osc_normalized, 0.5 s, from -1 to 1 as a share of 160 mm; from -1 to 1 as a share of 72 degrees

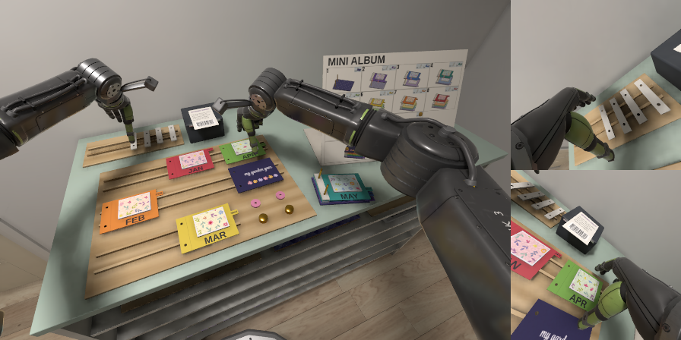R 624 84 869, 0 -1 -100, 90 44 0, 96, tips 15 -10 124, 24 103 125, 6 104 126, -10 40 66, -22 39 59. L 632 450 872, -4 9 -99, -86 -51 -1, 96, tips 15 12 123, 21 -105 125, 4 -106 125, -12 -107 122, -27 -101 104. Base. Head 6 46. Camera 104 11 1276, 69 7 -72, 10 -100 0

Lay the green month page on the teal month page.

[0.042, 0.105, -0.082, -0.001, 0.000, 0.010, -1.00, 0.000, 0.000, 0.000, 0.000, 0.000, 0.000, 0.000, 0.000, 0.000, 0.000, 0.000, 0.000, 0.000, 0.000, 0.000, 0.026, 0.108, -0.097, 0.005, -0.002, 0.009, -1.00, 0.000, 0.000, 0.000, 0.000, 0.000, 0.000, 0.000, 0.000, 0.000, 0.000, 0.000, 0.000, 0.000, 0.000, 0.000, 0.000, 0.000, 0.000, 0.000, 0.000]
